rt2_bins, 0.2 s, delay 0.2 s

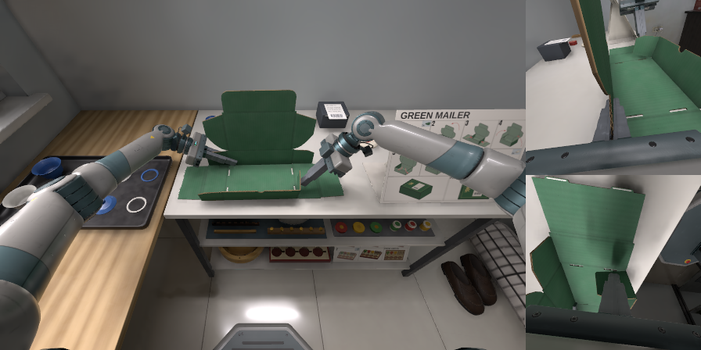R 598 -139 57, -2 53 -85, -100 -1 2, 0. L 726 112 23, 1 -89 -46, -100 -1 0, 2. Base. Head 0 49. Camera 132 0 625, 66 0 -75, 0 -100 0

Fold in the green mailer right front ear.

0 117 140 123 127 136 133 255 128 128 128 128 128 128 255 128 128 128 128 128
